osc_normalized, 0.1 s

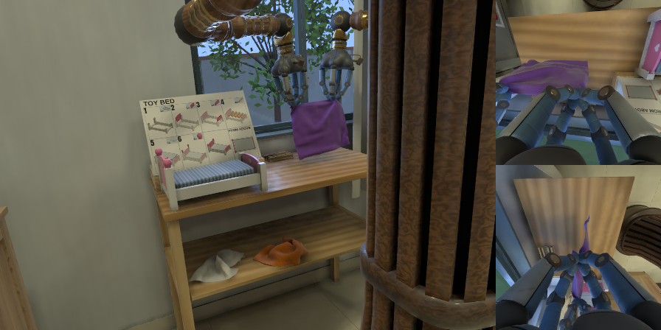R 714 -321 1028, 0 14 -99, -69 72 10, 3, tips 0 -10 179, 11 0 180, 0 13 180, -13 0 180. L 719 -141 1026, -1 -14 -99, -68 72 -9, 0, tips 0 11 178, 10 2 176, 2 -8 179, -9 -1 179. Base. Camera -446 514 1144, 90 -34 -26, -37 -92 -8

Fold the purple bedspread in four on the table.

[0.000, 0.000, 0.000, 0.000, 0.000, 0.000, 1.00, 0.000, 0.000, 0.000, 0.000, 0.000, 0.000, 0.000, 0.000, 0.000, 0.000, 0.000, 0.000, 0.000, 0.000, 0.000, 0.000, 0.000, 0.000, 1.00, 0.000, 0.000, 0.000, 0.000, 0.000, 0.000, 0.000, 0.000, 0.000, 0.000, 0.000, 0.000, 0.000, 0.000, 0.000]
